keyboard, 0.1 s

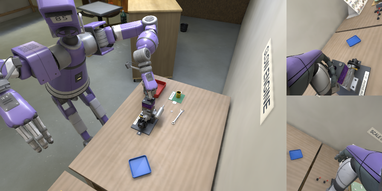R -311 411 299, 0 100 0, 79 0 -61, 96, tips 15 -12 123, 21 106 124, 4 106 125, -13 107 122. L 21 638 683, -1 100 1, -44 -1 90, 0, tips 18 -36 106, 20 -57 109, 6 -44 63, -10 -42 56. Base. Camera 796, 0 68 74, 100 1 0

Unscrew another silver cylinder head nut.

L> w1 q12
